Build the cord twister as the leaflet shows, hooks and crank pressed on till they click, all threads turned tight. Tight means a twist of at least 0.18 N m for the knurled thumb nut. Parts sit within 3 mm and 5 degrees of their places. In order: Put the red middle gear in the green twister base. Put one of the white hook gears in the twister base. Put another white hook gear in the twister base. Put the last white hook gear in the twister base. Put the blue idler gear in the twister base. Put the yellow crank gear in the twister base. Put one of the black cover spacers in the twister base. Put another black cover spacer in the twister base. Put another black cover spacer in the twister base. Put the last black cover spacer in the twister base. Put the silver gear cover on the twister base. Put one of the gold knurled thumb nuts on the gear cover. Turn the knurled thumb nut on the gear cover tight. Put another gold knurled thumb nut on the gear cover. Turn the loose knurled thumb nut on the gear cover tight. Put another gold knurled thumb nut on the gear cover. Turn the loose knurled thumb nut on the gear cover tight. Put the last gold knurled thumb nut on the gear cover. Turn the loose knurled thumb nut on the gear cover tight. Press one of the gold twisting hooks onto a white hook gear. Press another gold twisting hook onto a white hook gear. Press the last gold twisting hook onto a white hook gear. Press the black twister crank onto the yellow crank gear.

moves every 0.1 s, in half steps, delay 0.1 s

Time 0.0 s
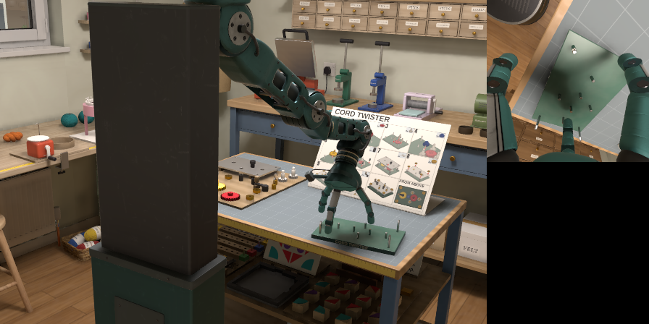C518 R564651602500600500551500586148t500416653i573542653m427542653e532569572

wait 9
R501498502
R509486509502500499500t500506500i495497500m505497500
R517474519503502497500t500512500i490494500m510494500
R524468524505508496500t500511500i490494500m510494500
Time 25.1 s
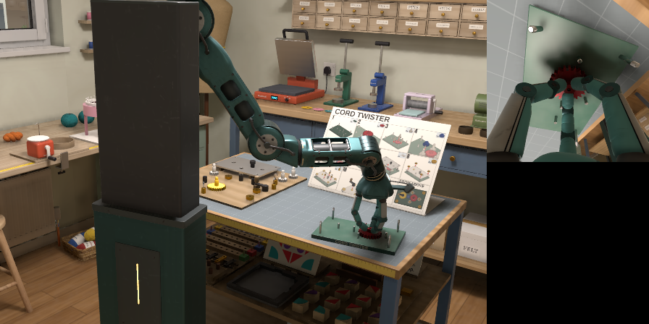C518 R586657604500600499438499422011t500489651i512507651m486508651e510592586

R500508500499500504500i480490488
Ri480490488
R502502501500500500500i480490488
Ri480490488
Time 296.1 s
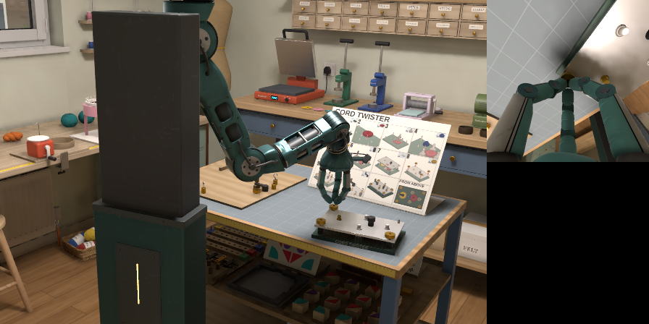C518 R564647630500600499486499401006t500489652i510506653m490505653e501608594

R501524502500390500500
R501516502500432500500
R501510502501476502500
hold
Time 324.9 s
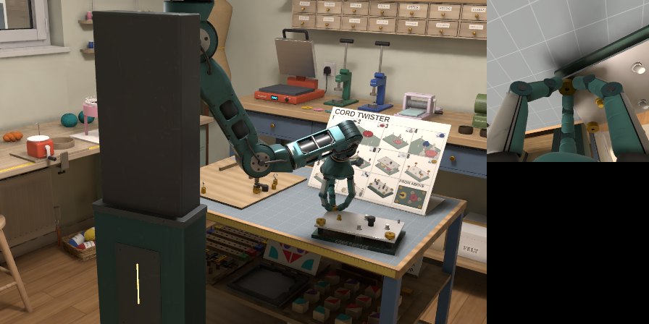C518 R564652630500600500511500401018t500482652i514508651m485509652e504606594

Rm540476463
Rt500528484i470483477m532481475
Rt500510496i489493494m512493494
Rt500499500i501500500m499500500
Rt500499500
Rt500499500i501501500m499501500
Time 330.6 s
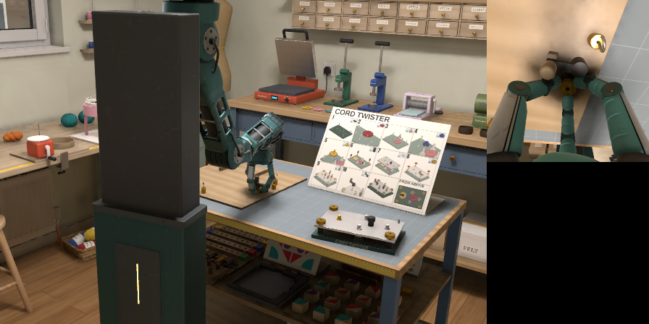C518 R509660685500600500554500416024t500479653i516509653m481511653e484608614

Rt500508497
R500490500t500508497i490494495m511493495
R500474500t500508497i490494494m512493494
R502450499
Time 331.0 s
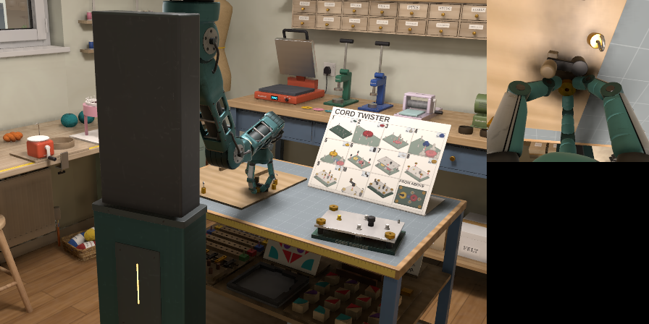C518 R509657685500600500554500416021t500481652i514508652m482510652e484608615

R505428496
R522422483500504500500
R546430465500510500500t500508496m513493493
R564448449498514501500t500510495i488493493m515492492
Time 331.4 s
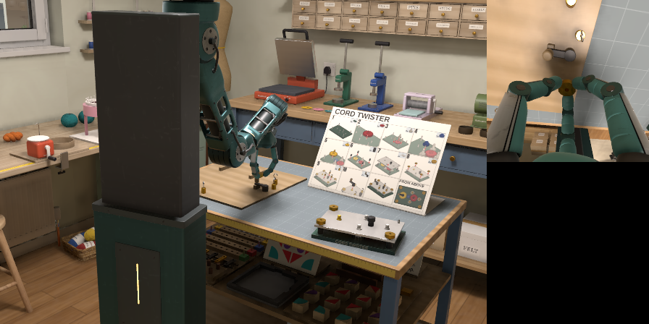C518 R514642682500600501551500414021t500481652i514508652m482510652e488607615

R576468439498516501500t500511495i486493493m516491491
R581482438500516500500t500511495i486492492m517491491
R581488438500516500500
R579488438498518501500t500507497i491495495m512493494
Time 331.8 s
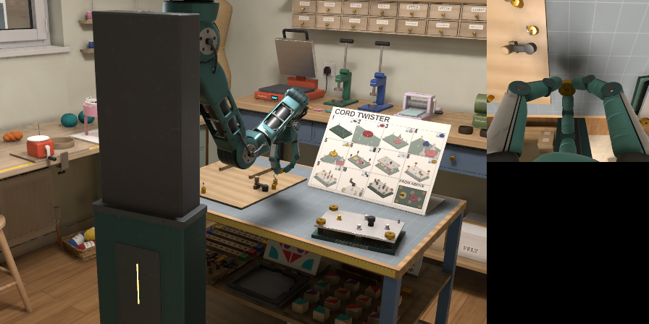C518 R531637668500600501540501409020t500482652i514508652m482510652e495606611

R579488438498518499500
R581486436499516498500
R581486436500516500500
R581484438500516500500
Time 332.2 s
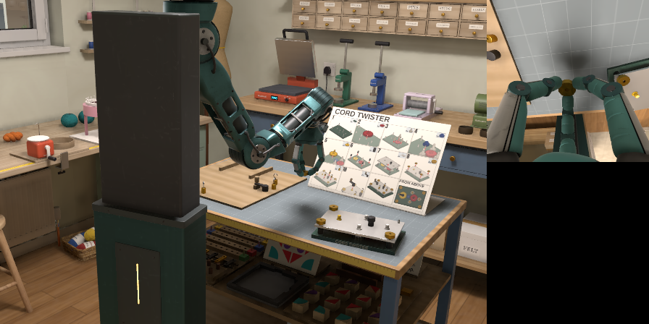C518 R549634654500600501528501404021t500481652i514508652m482510652e503604606

R579484438498514501500
R579484438498514499500
R579484438499514498500i490496496m513494494
R579486438499514498500
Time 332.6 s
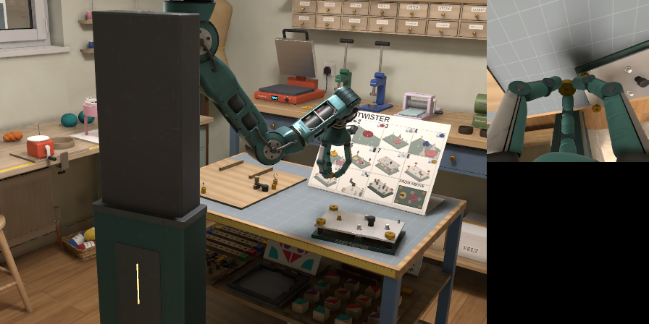C518 R567630641500600500517500401021t500481652i514508652m482510652e514599601

R581486438500512500500i491496496m513494494
R581486436500510500500t500508497i489495495m514493493
R579488436499510498500i489495495m514493493
R579490438499510498500t500510496i488494494m516493492
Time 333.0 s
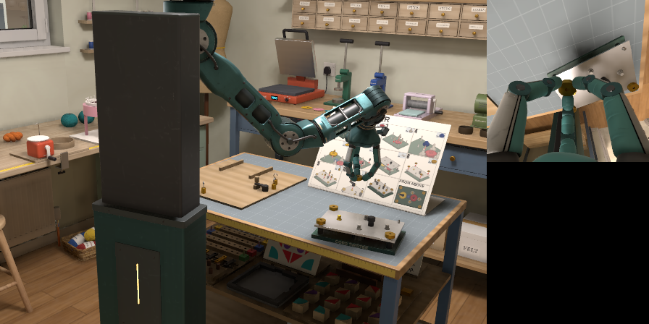C518 R585628627499600500509500400021t500481652i514508652m482510652e526590596

R579490438499508498500t500511495i486494493m517492491
R574492442499508498500i486493492m518491490
R566494449i486493492m518491490
R552496459500504500500i486494492m518491490
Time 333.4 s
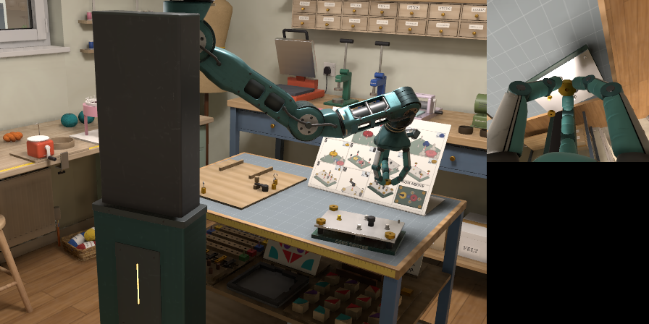C518 R602626614500600500503500400020t500481652i514508652m483510652e537576590

R535498471t500511495i486494493m518492491
R518500484i486494493m518492490
R506500494t500509496i489495495m516493492
Rt500507496i491497496m513495493
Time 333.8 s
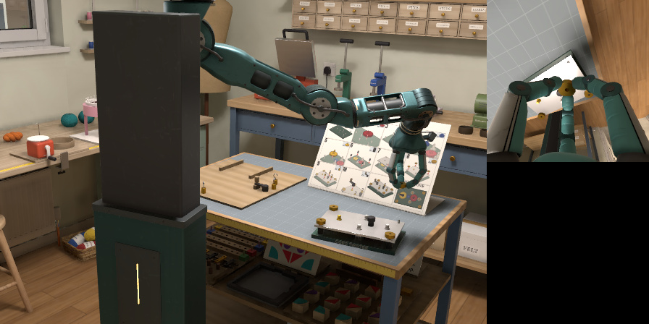C518 R607626610500600500502500400020t500481652i514508652m483510652e542569588

Ri491497496m514494493
Ri491497496m514495494
R501504502t500508497i491497496m514495494
R501516502i491497496m514495494e498518501
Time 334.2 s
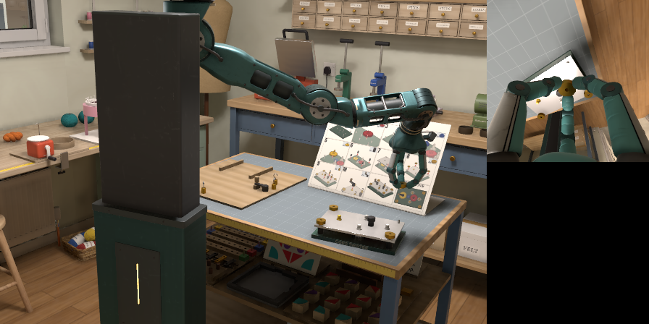C518 R607626610500600500502500400021t500481651i514508652m482510652e542569588

R500530500i491497496m514495493e498538501
R498544501i491497496m514495493e498548501
R500550500i491497496m514495494e498546501
R500554500i491497496m514495494e498546501
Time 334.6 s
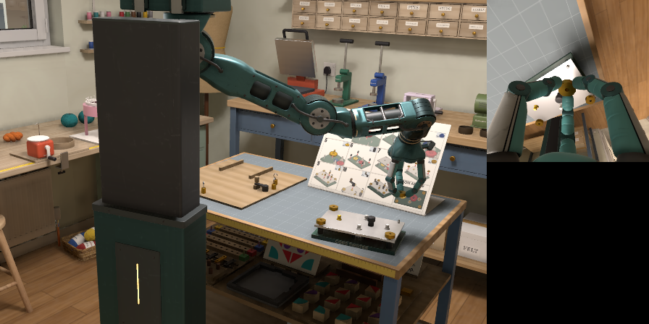C518 R607636610500600500502500400021t500481652i514508652m482510652e542578588

R500550500i491497496m514495494e500544500
R500544500i491497496m514495494e498544501
R500540500i491497496m514495493e498544501
R500532500i491497496m515495493e498544501
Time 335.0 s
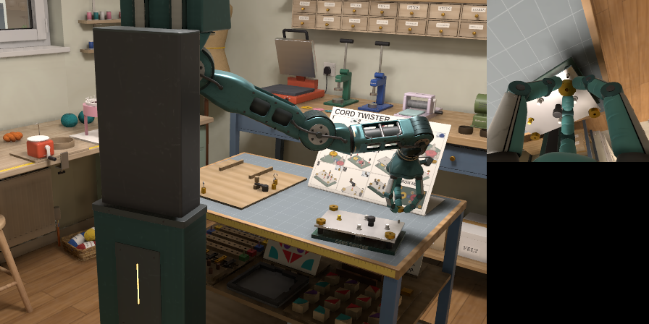C518 R607646610500600500502500400021t500481652i514508652m482510652e542588588

R500518500i491497496m515495493e498530501
Ri491497496m514495494
Ri490497496m514495494
Ri490497496m515495493
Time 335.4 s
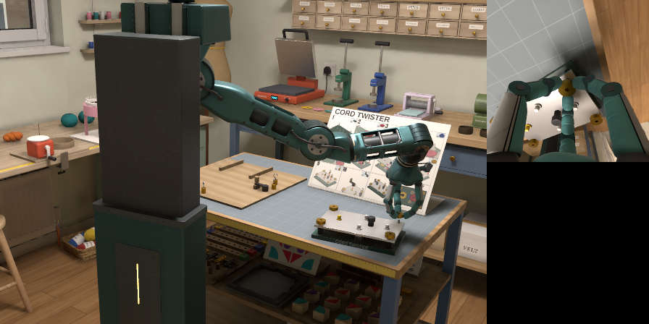C518 R607648610500600500502500400021t500481652i514508652m482510652e542592588

Ri490497496m515495493
Ri490497496m515495493
R500502500i490497496m515495493
R502506499i490497496m515495493
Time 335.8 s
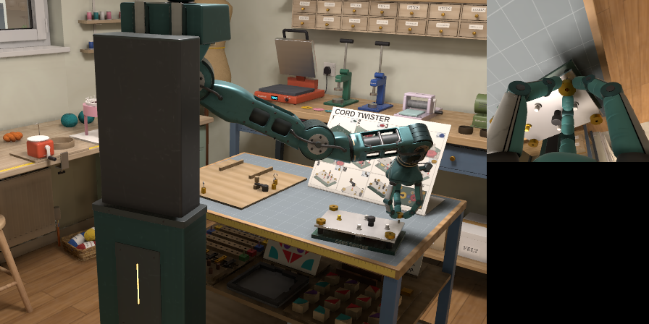C518 R607648610500600500502500400021t500481652i514508652m482510652e542592588

R502508499i490497496m515495493
R502508499i490497496m515495493
R500510500i490497496m515495493
R500510500t500507497i490497496m515495493
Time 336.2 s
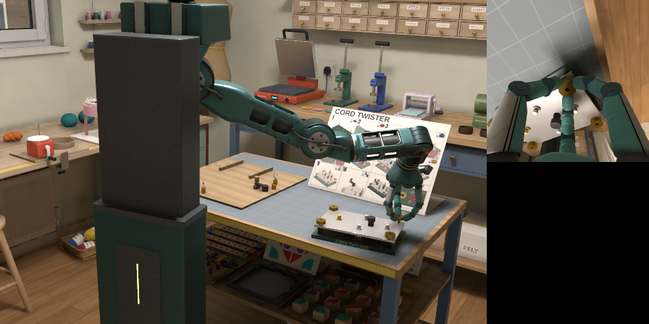C518 R607651610500600500502500400021t500481652i514508652m482510652e542591588

R500508500499524498500i490497495m515495493
R500502500499562498500i490497495m515495493
R500502500500586500500t500509496i489497495m516495492
R500504500500598500500t500510495i487496494m518494491
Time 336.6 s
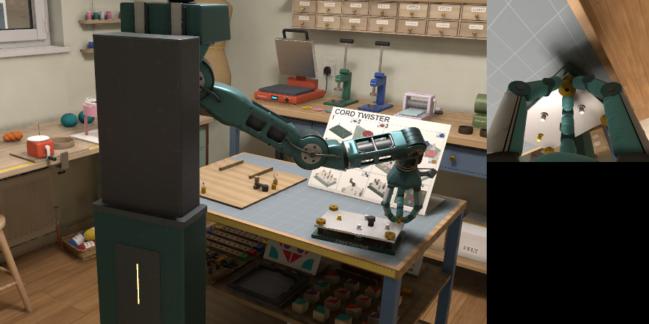C518 R607651610500600500464500407020t500481652i514508652m483510652e536601588

R500502500500604500500t500511495i486495493m520493490
R499502502499608498500t500511495i486495493m520493490
R501502502499596498500i485495493m520493490
R501502504499554498500i485495493m520494490
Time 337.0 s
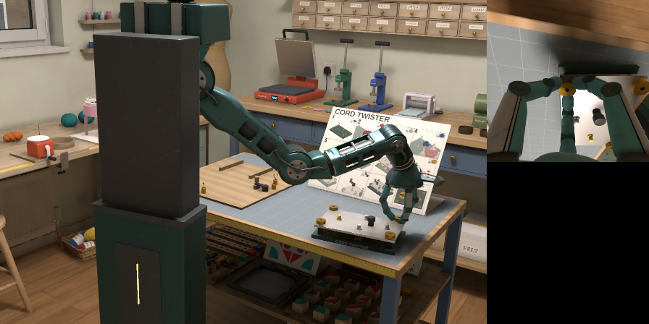C518 R607651609500600500409500458020t500482651i514508652m483510652e528610592

Ri485495493m520494490
R503502503500502500500i485495493m520494490
Ri485495493m520494490
Ri485495493m520494491
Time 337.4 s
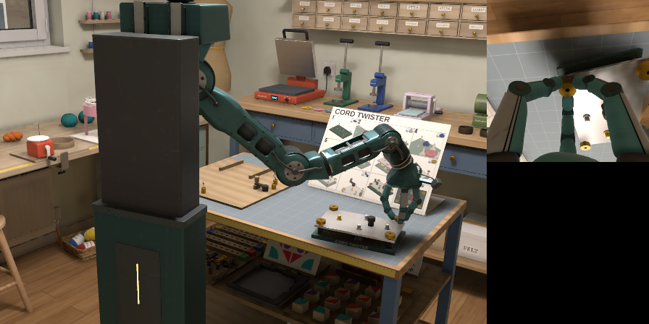C518 R607651609500600500406500466020t500482651i514508652m483510651e528611593

R501500502500500500500i485495493m520494491
Ri485495492m520494490
R502502501i485495493m520494490
Ri485495492m520494490
Rt500508497i488496495m515495493
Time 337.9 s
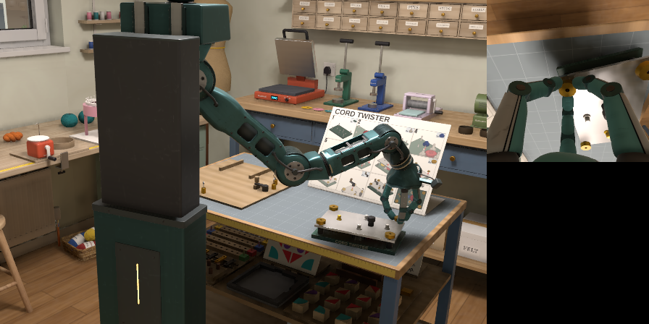C518 R607651609500600500406501466020t500482651i514508652m483510652e528611593

Rt500503499i496499498m505498498
Rt500499500i501500500m499500500
Rt500499500i501501500
R501502502t500498500i501501500m499501500
Rt500497500i501501500m499501500
Rm498501500
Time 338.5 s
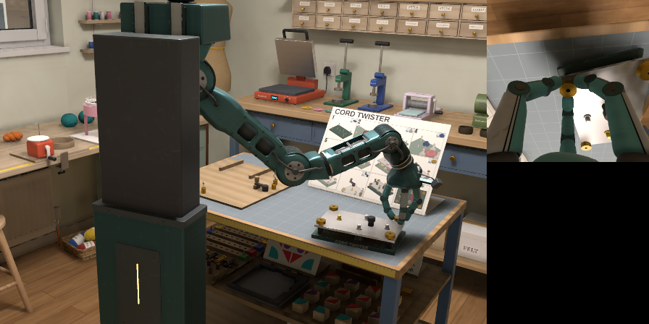C518 R607652610500600500406500466025t500480652i517510653m480511652e528611593

Rt500499500i501501500
R500498500m500500499
R498488501m501499500
R496478501500498500500t500499500i503502500
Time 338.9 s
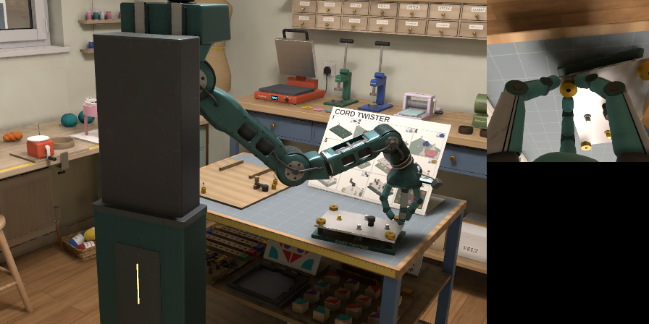C518 R607651610500600500406500466027t500478652i518510653m480512652e528611593

R496474501t500498501m500500501
R498478501
R500488500
R500496500t500499500m499500500
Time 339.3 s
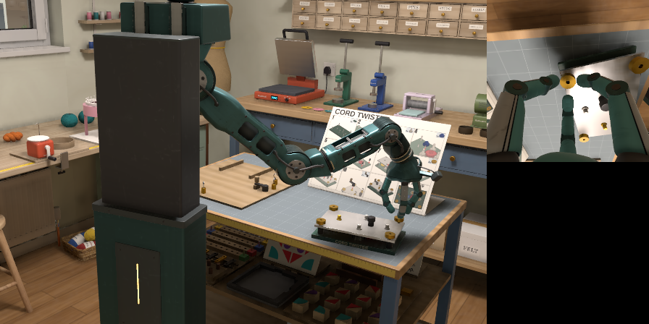C518 R607646610501600500406501465031t500477652i521512653m479512652e529610593

hold
hold
R500502500499454502500t500503500i497498500m502499500
R500502500499410502500t500508500i492496500m507496500
R501502498500394500500t500512500i489494500m510494500
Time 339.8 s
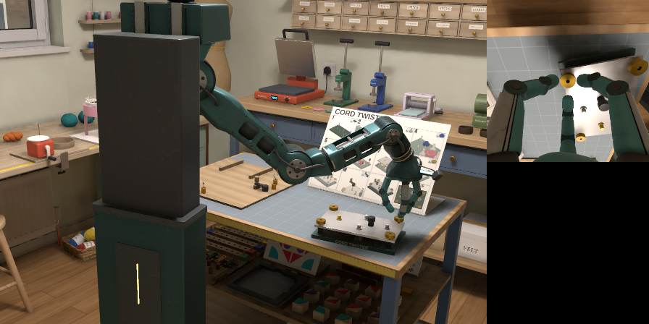C518 R607646610499600499412499452031t500476652i520512653m479512652e530609592

R501502498502392499500t500506500i495497500m506497500
R502500499502392499500t500504498i494496497m506496497
R502500501502400499500t500502500i497499500m502499500
R501500502502438499500t500502500i497498499m503498499
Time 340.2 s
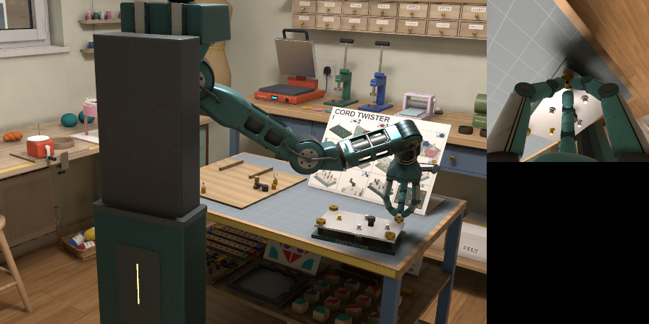C518 R607647610500600499483499401010t500487651i511506652m488507651e540595588

Rt500506498i492496496m507496497
Rt500501500i499500500m501500500
Rt500501499i498499499m502499499
Rt500505498i493496497m506496497
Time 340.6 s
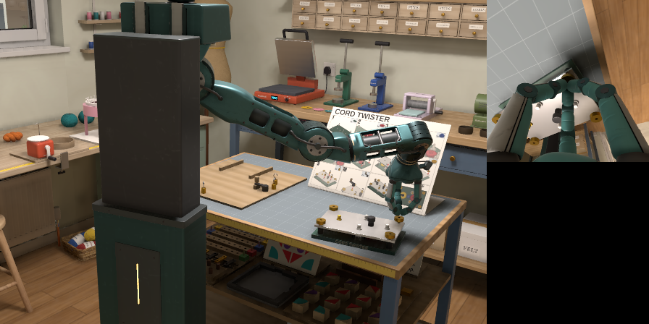C518 R607647610500600500501500400001t500490651i507504651m492504650e541592588

Rt500499501i501501501m499501501
R500502500t500503499i496498498m504498498
R499510498t500498502i503502502m498501502
R501520498498506501500t500502499i497498499m503498499
R501516498498542501500
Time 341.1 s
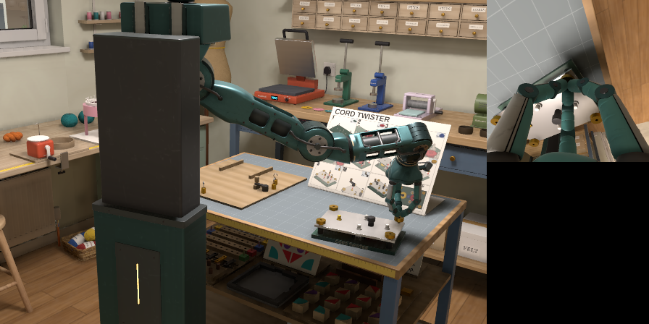C518 R607648610500600500500500400002t500490652i508504652m492505651e541593588

R499512498498582501500t500498501i502501501m499501501
R498512501500602500500
R500512500500608500500t500497502
R500510500500608500500
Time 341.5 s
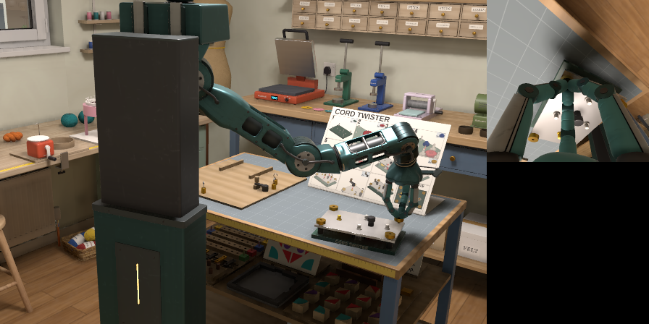C518 R607649609500600500435500424001t500491651i507504651m492504651e532606590

R501506502500598500500t500497503m497502502
R501496502500528500500t500496503i503502502
R500484500498444501500
R501484498498402501500i501500500m499500500
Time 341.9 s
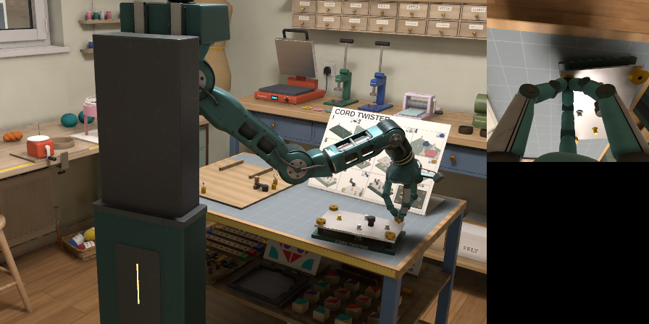C518 R607647610499600499422499437007t500488654i510506653m490506653e531608591

R502492499500394500500t500501499m501500500
R500506500502402499500
R501518502502412499500
R500522500500444500500t500501499
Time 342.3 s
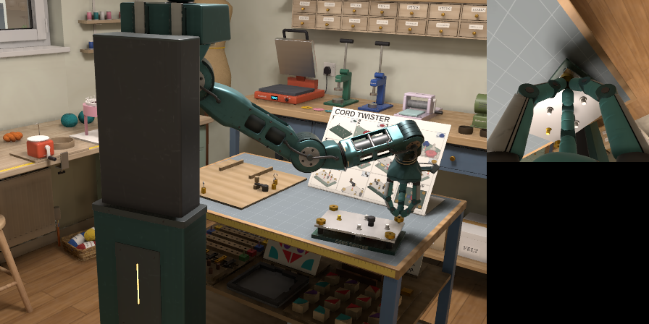C518 R607648610500600499485499401006t500489653i510506652m490506653e539597588

R502514499500514500500
R501514498500572500500
R501514498500598500500
R500514500500608500500
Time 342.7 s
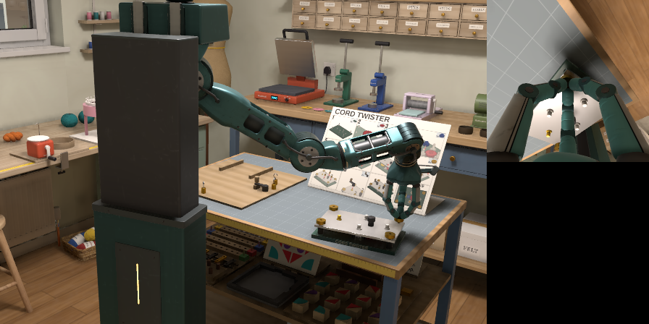C518 R607648609500600500451500413005t500490652i509505652m491505652e534603589

R500512500498610501500
R502508501499596498500
R502496501499520498500
R502484499500440500500t500499501
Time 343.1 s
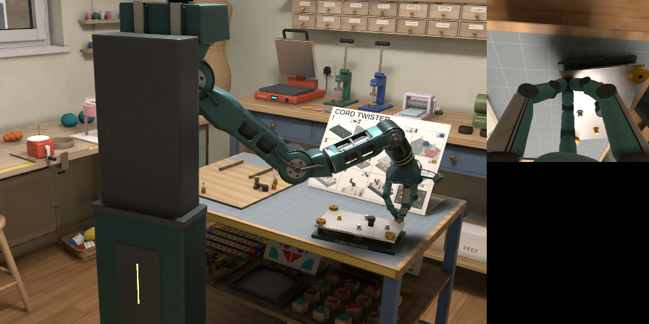C518 R607648610499600500414499449005t500490652i510505652m491505653e530609592

R503484497500402500500
R502494499499394498500
R500508500501402498500
R501518502502412499500
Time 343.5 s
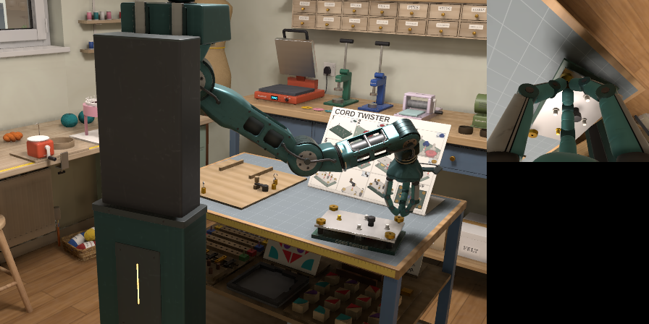C518 R607647610500600499471499404005t500489653i510506652m491505653e537600588

R502520499500452500500
R502514499500522500500
R499514498498576501500
R499514498498600501500
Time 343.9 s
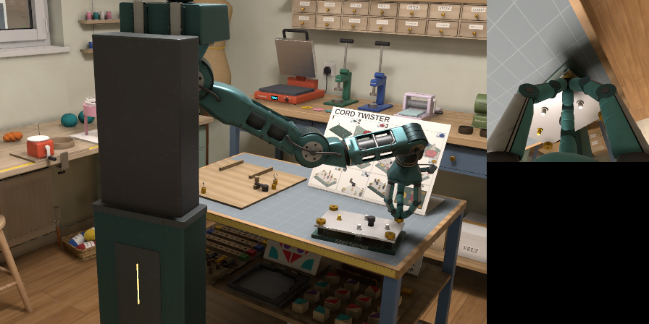C518 R607648610500600500467500406005t500489653i510506652m491505653e537600588

R500514500500608500500
R500512500499610498500
R500508500499590498500t500499500m499500500
R500496500498512501500
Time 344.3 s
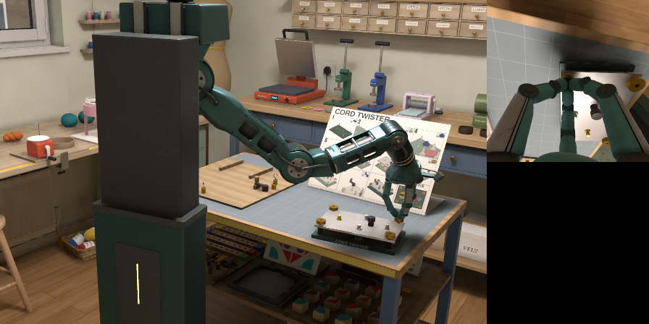C518 R607648610500600500415500448005t500490652i510506652m491505652e530608591

R502484499498434501500
R503484497500400500500
R501496498502396499500
R500510500502404499500
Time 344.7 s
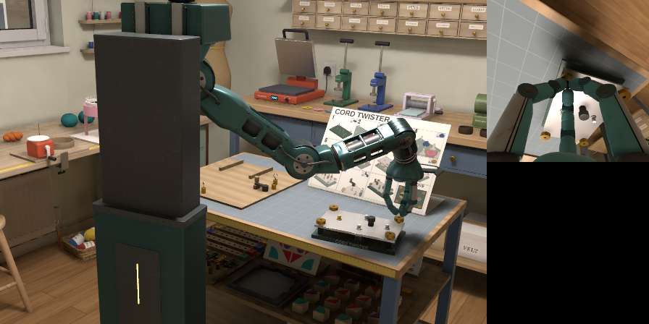C518 R607646609499600499448499415006t500489652i510506652m490506653e533605589

R501520502499412498500
R502518501499456498500
R502512499500530500500
R499514498500580500500
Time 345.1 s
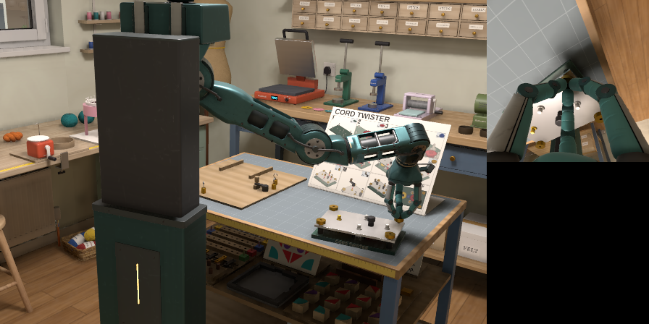C518 R607648610500600499489499401006t500489652i510506652m490506652e540594588

R500514500500600500500m501499500
R500514500500608500500
R500512500500610500500t500500501
R500506500499584498500
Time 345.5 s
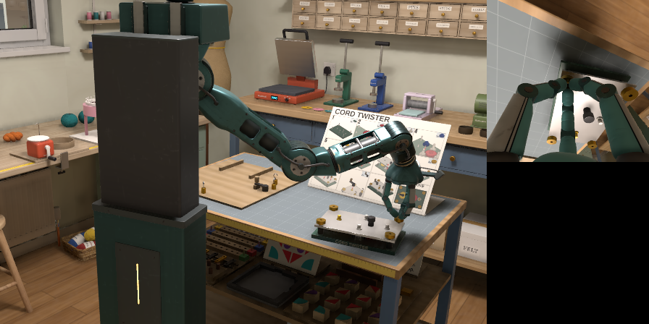C518 R607649610499600500418499442005t500489652i509505652m491505652e530608591

R501494502498502499500i500500501
R502484499498430501500
R503484497500400500500
R501496498502396499500
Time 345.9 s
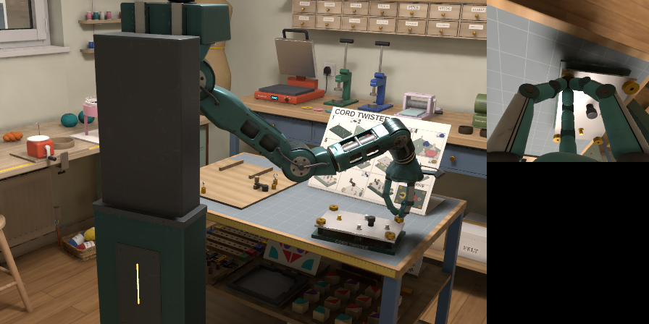C518 R607646610499600499441499419005t500489653i510506653m491505652e533605589

R500512500502404499500i500500499
R501522502500414500500
R502518501500464500500t500500499
R499514498500536500500t500499500
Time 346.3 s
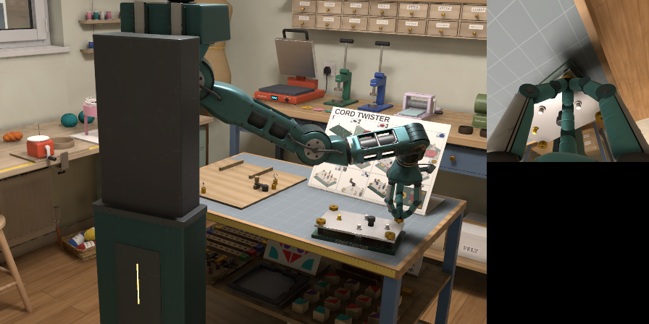C518 R607649610500600500492500400004t500491652i509505652m491505652e540594588

R499514498500584500500m499500500
R499514498500602500500t500498501i500500501
R500512500498608501500m499501501
R500510500498610499500
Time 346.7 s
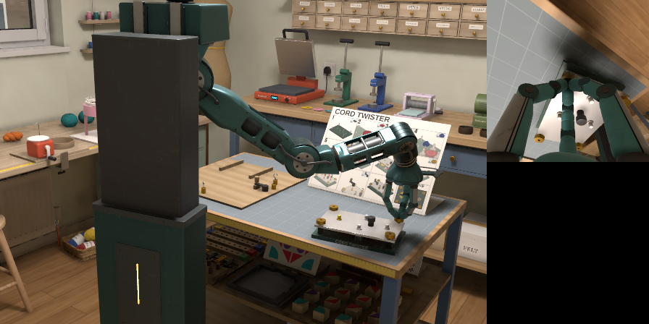C518 R607649609499600500430499429004t500490652i509505652m491505652e532606590

R500504500499576498500
R501492502500494500500
R500484500500424500500t500498501i501501501
R501486498499398498500t500499500
